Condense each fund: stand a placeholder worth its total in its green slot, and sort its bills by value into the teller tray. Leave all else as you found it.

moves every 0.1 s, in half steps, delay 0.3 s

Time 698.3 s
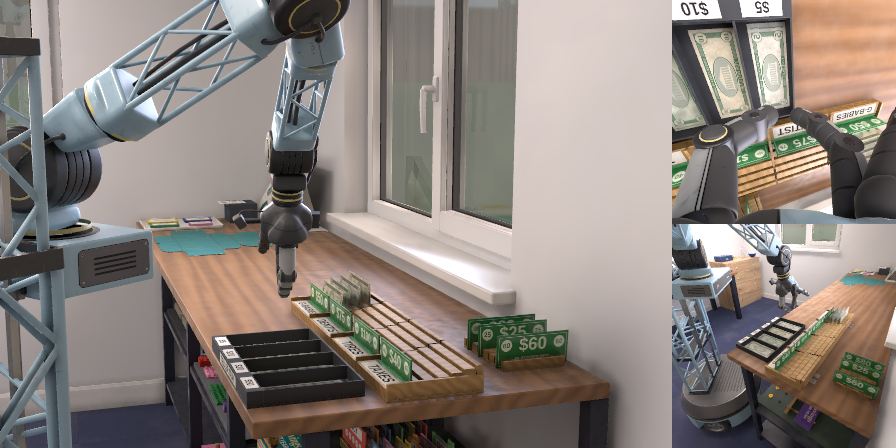C509 R475607695495597526489474596014t500481676i530625657m500517678r470625657e488475580

R551500599485554503500e509514621
R554500603485556505500e509526621
R559502609485560505500e509538621
R560502613486562507500e507548620
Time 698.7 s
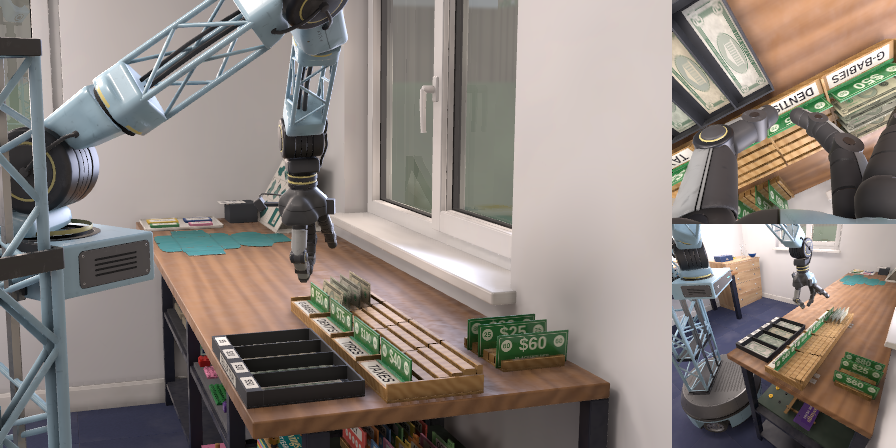C509 R486604714503599513525486596013t500481676i530625657m500517678r470625657e488470606

R558502610488560510500e505556613
R558502604490556510500e502562605
R557502598490554510500e500566596
R554502591492552510500e497566591
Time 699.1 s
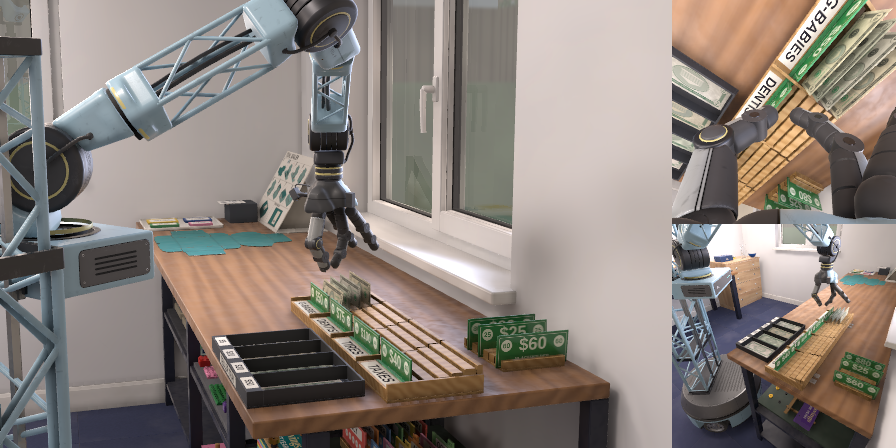C509 R498604737500600501565499576013t500481676i530625657m500517678r470625657e491478632

R548512584494546509500e495568583
R542530572496540507500e494574574
R534548554499530506500
R521558527500514502500
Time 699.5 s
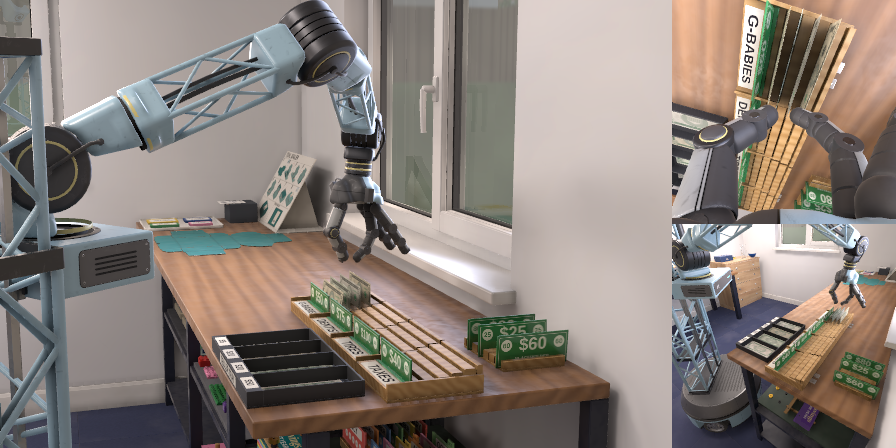C509 R511604759490599495591511541013t500481676i530625657m500517678r470625657e491496658

R513552507
R516538501
R518528502
R512526502
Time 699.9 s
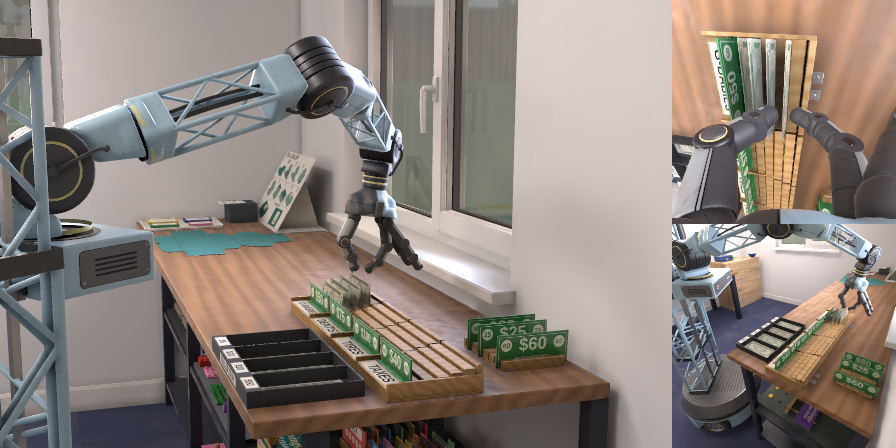C509 R516613767486599495595515528013t500481676i530625657m500517678r470625657e490507666

R504520501
R500512500
R500502500
hold
